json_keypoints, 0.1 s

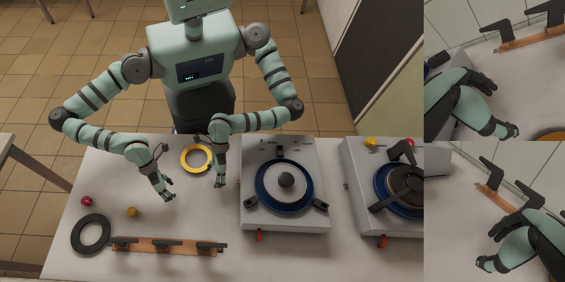R 505 -229 830, 4 36 -93, 99 -10 0, 35, tips 13 16 105, 18 63 106, 4 63 105. L 505 -71 829, 4 -36 -93, -99 -10 0, 61, tips 13 -2 104, 18 -76 105, 3 -76 105. Base. Camera 851 -150 1673, -50 12 -85, 29 96 -4
{"right": {"points": [500.7, -272.2, 941.9, 478.2, -226.2, 829.9, 532.6, -231.8, 830.0], "thumb": [12.7, 15.7, 104.6], "index": [18.0, 62.7, 105.6], "middle": [3.8, 63.5, 105.1]}, "left": {"points": [500.4, -28.1, 941.2, 464.6, -75.2, 829.2, 545.3, -66.9, 829.3], "thumb": [13.1, -2.2, 104.4], "index": [18.0, -75.9, 105.2], "middle": [3.3, -75.9, 105.4]}, "base": [0.0, 0.0, 0.000]}

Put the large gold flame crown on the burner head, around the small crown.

{"right": {"points": [502.0, -272.9, 940.8, 479.3, -226.9, 828.9, 534.0, -232.5, 829.0], "thumb": [12.8, 15.4, 104.6], "index": [18.0, 62.8, 105.6], "middle": [3.8, 64.3, 105.1]}, "left": {"points": [501.8, -28.8, 940.4, 466.0, -75.8, 828.4, 546.7, -67.5, 828.4], "thumb": [13.2, -2.3, 104.4], "index": [18.1, -76.1, 105.2], "middle": [3.3, -76.1, 105.4]}, "base": [-5.8, 2.6, 0.000]}
